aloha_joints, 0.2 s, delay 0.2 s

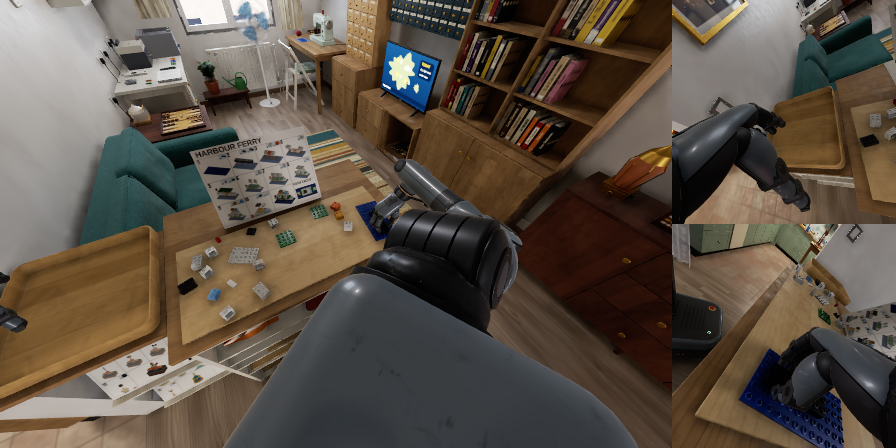R joints -27 48 32 76 92 -86 -97, 222 -613 37, -1 0 -100, 60 80 -1, 25, tips 16 26 123, 25 68 124, 6 68 124, -14 43 56. L joints 48 39 -35 115 35 -99 55, 595 111 362, 0 0 -100, -100 0 0, 96, tips 17 13 122, 29 -106 123, 6 -107 125, -18 -107 121. Torso joints 808. Base. Head -58 51. Camera 89 -60 707, 34 -54 -77, -85 -53 0
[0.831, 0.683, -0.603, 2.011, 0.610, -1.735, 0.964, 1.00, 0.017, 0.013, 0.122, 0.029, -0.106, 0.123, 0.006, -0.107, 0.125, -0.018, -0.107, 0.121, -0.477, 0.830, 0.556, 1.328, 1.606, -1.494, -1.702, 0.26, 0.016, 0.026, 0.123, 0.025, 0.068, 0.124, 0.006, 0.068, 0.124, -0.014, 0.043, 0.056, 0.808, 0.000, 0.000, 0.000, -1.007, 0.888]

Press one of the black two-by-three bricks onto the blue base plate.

[0.835, 0.681, -0.604, 2.008, 0.611, -1.737, 0.964, 1.00, 0.017, 0.013, 0.122, 0.029, -0.106, 0.123, 0.006, -0.107, 0.125, -0.018, -0.107, 0.121, -0.482, 0.829, 0.557, 1.335, 1.607, -1.498, -1.695, 0.26, 0.017, 0.025, 0.123, 0.025, 0.069, 0.124, 0.006, 0.069, 0.124, -0.014, 0.043, 0.056, 0.807, 0.000, 0.000, 0.000, -1.007, 0.888]
